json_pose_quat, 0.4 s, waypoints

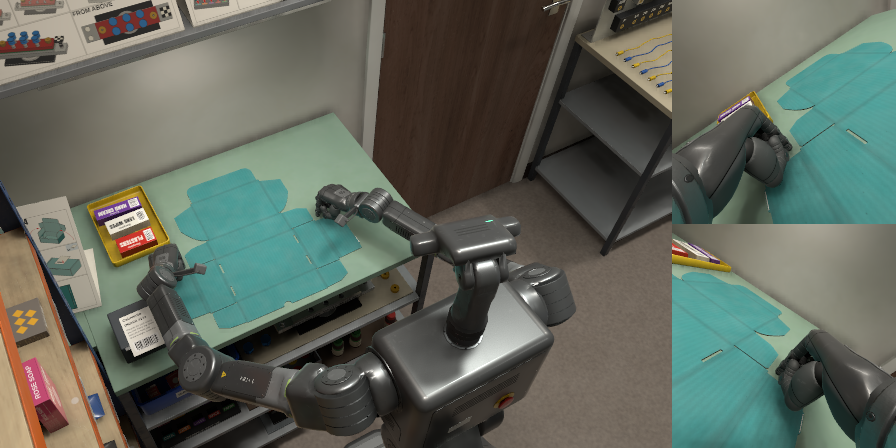R 671 -73 871, 28 27 -92, 92 20 34, 0, tips 21 44 80, 18 48 125, 6 44 74, -10 40 66, -22 38 60. L 679 334 873, 21 -26 -94, -94 20 -26, 0, tips 21 -44 80, 17 -48 125, 6 -43 74, -10 -40 66, -22 -39 60. Base. Camera -407 494 2360, 54 -31 -78, -48 -88 2
{"right": {"position": [0.671, -0.073, 0.871], "rotation": [0.028, 0.601, 0.773, 0.199], "gripper": 0.000, "thumb": [0.021, 0.044, 0.080], "index": [0.018, 0.048, 0.125], "middle": [0.006, 0.044, 0.074], "ring": [-0.010, 0.040, 0.066], "little": [-0.022, 0.038, 0.060]}, "left": {"position": [0.679, 0.334, 0.873], "rotation": [0.002, -0.610, 0.775, -0.168], "gripper": 0.000, "thumb": [0.021, -0.044, 0.080], "index": [0.017, -0.048, 0.125], "middle": [0.006, -0.043, 0.074], "ring": [-0.010, -0.040, 0.066], "little": [-0.022, -0.039, 0.060]}, "base": [0.000, 0.000, 0.000]}

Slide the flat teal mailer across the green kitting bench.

{"right": {"position": [0.670, -0.073, 0.869], "index": [0.017, 0.047, 0.124], "little": [-0.022, 0.039, 0.061]}, "left": {"position": [0.678, 0.333, 0.871], "thumb": [0.022, -0.044, 0.080], "middle": [0.006, -0.043, 0.075]}}
